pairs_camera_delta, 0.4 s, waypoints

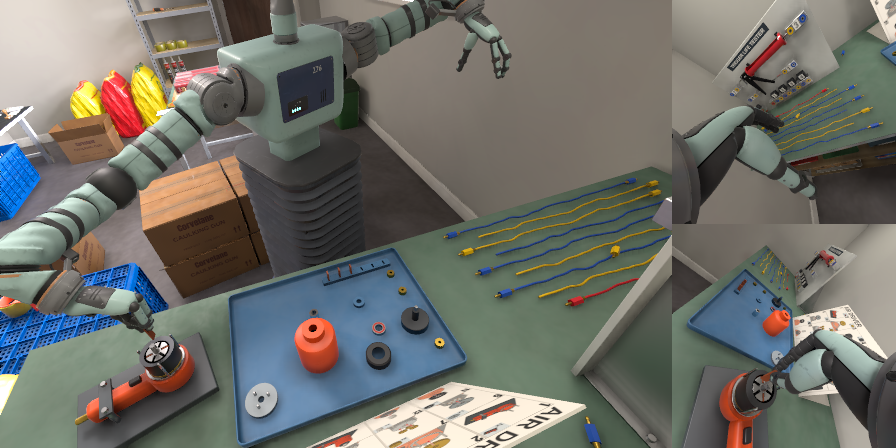R -320 173 551, 20 75 63, 98 -13 -16, 0, tips 13 33 104, 16 43 105, 5 38 52. L 332 -356 762, 10 76 64, -67 -42 61, 81, tips 13 10 103, 18 -89 104, 3 -90 105. Base. Camera 609, -10 -76 -64

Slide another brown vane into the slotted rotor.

R: position x=+0 y=+12 z=+9 rotation rx=-0.2 ry=-0.2 rz=+0.6 thumb thumb_x=+2 thumb_y=+9 thumb_z=-3 index index_x=+0 index_y=-10 index_z=-5 middle middle_x=+0 middle_y=+0 middle_z=+0 | L: position x=+0 y=+0 z=+0 | base forward=+0 left=+0 turn_left=+0.0
